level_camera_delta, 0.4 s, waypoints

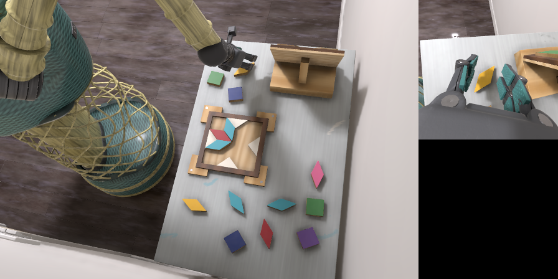R -52 1008 712, 33 83 44, 80 0 -60, 53. Camera 1077, -15 91 38, 99 17 0

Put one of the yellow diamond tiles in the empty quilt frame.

R502508504500500500499
